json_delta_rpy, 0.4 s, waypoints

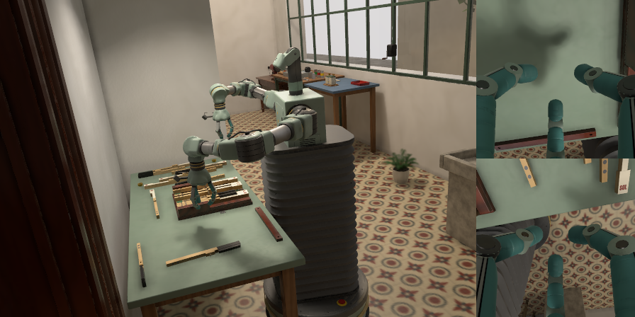R 370 -331 221, 0 0 -100, -53 -85 0, 32, tips 0 -24 147, 20 12 147, -21 12 146. L 501 280 115, 3 -2 -100, 45 -89 3, 44, tips 0 31 147, 26 -15 147, -26 -15 147. Base. Camera 395 1760 771, -4 -95 -31, -99 8 -12

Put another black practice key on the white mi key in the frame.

{"right": {"position": {"x": 0.1, "y": -0.1, "z": -0.1}, "thumb": {"thumb_x": 0.0, "thumb_y": 0.4, "thumb_z": -0.2}, "index": {"index_x": 0.2, "index_y": -0.5, "index_z": 0.2}, "middle": {"middle_x": 0.2, "middle_y": -0.2, "middle_z": 0.4}}, "left": {"position": {"x": -14.7, "y": 42.2, "z": -8.9}, "rotation": {"roll": 0.4, "pitch": 0.5, "yaw": 40.8}, "grip": 0.35, "thumb": {"thumb_x": 0.0, "thumb_y": 1.7, "thumb_z": -0.1}, "index": {"index_x": 2.6, "index_y": -1.6, "index_z": 0.0}, "middle": {"middle_x": -2.6, "middle_y": -1.7, "middle_z": 0.0}}, "base": {"forward": 0.0, "left": 0.1, "turn_left": 0.0}}
